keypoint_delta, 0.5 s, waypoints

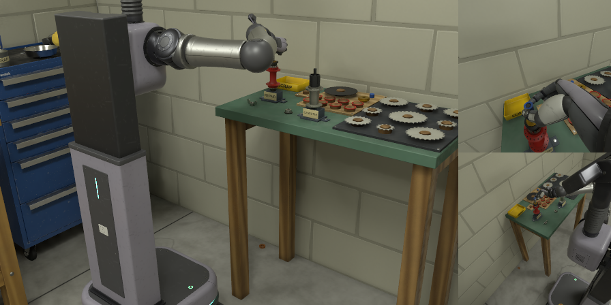R 150 340 1786, -14 52 84, 99 2 16, 5, tips 14 27 104, 13 51 105, 5 38 52, -8 36 46. Base. Camera 1390, -1 38 92, 100 3 0

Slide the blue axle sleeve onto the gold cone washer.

R500514500504499500494500498t500511497i502490496m500500500r500499501 B500500500
